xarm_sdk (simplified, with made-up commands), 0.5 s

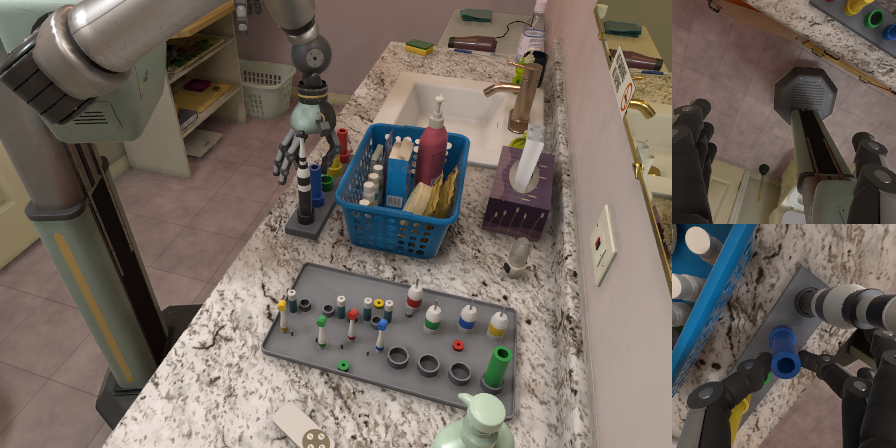R 442 -65 114, 0 -16 -99, -95 -29 5, 19, tips 0 -18 144, 23 79 144, 0 19 146, -23 79 144. L 301 207 345, 0 0 -100, 0 -100 0, 126, tips 0 76 145, 23 -74 147, 0 -74 147, -23 -74 147. Base. Camera 432 -914 670, 5 76 -64, 100 -6 0
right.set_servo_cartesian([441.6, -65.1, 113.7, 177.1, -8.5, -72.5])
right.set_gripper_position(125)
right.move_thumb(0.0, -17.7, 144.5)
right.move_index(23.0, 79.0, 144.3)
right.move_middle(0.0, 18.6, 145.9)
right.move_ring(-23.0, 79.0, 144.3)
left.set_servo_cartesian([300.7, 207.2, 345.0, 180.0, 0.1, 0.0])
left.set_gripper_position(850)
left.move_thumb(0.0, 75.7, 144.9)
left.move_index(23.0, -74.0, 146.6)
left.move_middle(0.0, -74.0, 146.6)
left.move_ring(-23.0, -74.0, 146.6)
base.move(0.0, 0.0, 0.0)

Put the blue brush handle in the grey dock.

right.set_servo_cartesian([441.8, -64.4, 100.5, 177.1, -8.4, -72.5])
right.set_gripper_position(27)
right.move_thumb(0.0, -2.8, 138.4)
right.move_index(23.0, 78.6, 144.4)
right.move_middle(0.0, -4.4, 136.2)
right.move_ring(-23.0, 78.6, 144.5)
left.set_servo_cartesian([300.7, 207.1, 345.0, 180.0, 0.1, 0.0])
base.move(-0.1, 0.0, 0.0)
